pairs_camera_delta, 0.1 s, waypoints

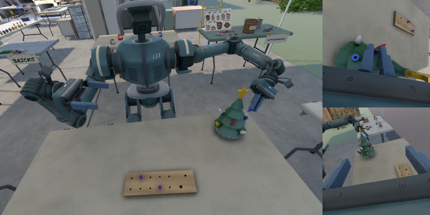R -206 -42 501, 100 8 6, -1 63 -77, 110. L 420 2 679, -48 88 1, -85 -46 -27, 12. Base. Camera 659, -4 -75 -66

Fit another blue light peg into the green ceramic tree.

R: position x=+0 y=+0 z=+0 | L: position x=+14 y=+11 z=+15 rotation rx=+0.0 ry=+0.0 rz=-0.1 grip=-12 | base forward=+0 left=+1 turn_left=+0.0
